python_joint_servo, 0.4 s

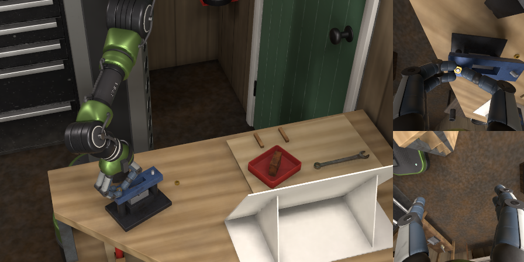R joints -2 55 20 1 -115 2, 662 -198 184, 0 0 -100, 100 0 0, 126, tips 0 -75 146, 12 74 147, -12 74 147. L joints -10 38 37 -23 -107 -36, 614 169 101, 2 0 -100, -70 72 -1, 7, tips 0 13 130, 12 -11 130, -12 -11 130. Torso joints 828. Base. Camera 1667 447 1285, -74 -6 -67, -8 100 0
right.servo_j([-0.035, 0.954, 0.356, 0.025, -2.008, 0.037])
right.gripper.move(0.126)
right.move_thumb(0.000, -0.075, 0.146)
right.move_index(0.012, 0.074, 0.147)
right.move_middle(-0.012, 0.074, 0.147)
left.servo_j([-0.178, 0.668, 0.650, -0.407, -1.872, -0.624])
left.gripper.move(0.007)
left.move_thumb(0.000, 0.013, 0.130)
left.move_index(0.012, -0.011, 0.130)
left.move_middle(-0.012, -0.011, 0.130)
torso.move(0.828)
base.move(0.000, 0.000, 0.000)

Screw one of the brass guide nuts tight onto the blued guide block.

left.servo_j([-0.168, 0.717, 0.549, -0.353, -1.866, -0.538])
left.gripper.move(0.002)
left.move_thumb(0.000, 0.010, 0.128)
left.move_index(0.012, -0.008, 0.129)
left.move_middle(-0.012, -0.008, 0.129)
